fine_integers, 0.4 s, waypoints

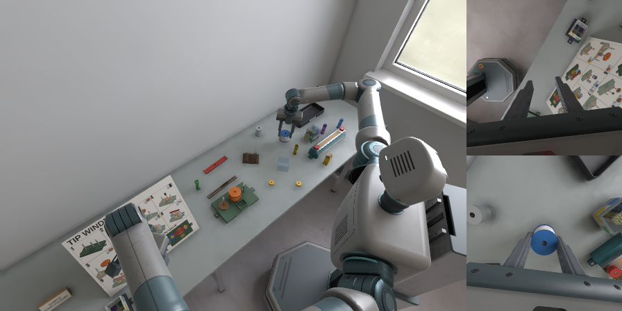R 426 -557 67, 1 0 -100, -99 -14 -1, 53. L 640 336 312, -1 0 -100, 99 16 -1, 50. Base. Camera 337 460 1077, 24 -59 -77, -93 -36 -1
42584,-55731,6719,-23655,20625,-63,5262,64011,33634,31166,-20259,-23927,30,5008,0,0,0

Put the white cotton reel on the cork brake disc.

43577,-52759,16791,-23667,20633,-52,4762,63975,33654,31186,-20262,-23929,29,5008,1,9,-1
